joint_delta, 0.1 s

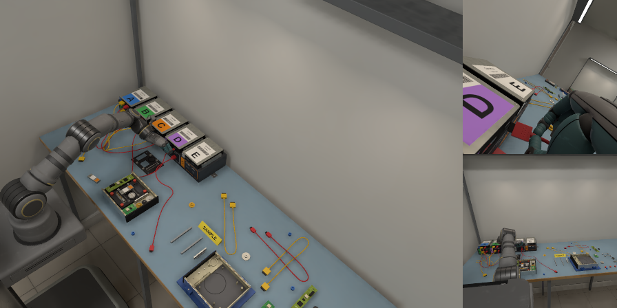R joints -5 60 23 67 96 -88 -36, 616 -9 82, 31 -40 -86, -3 -91 41, 0, tips 15 29 90, 16 41 92, 6 37 53. Torso joints 564. Base. Camera -29 -872 1203, 54 44 -72, 71 -70 10

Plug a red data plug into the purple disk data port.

R499506499488499501494500t500504499i501496497m500500502
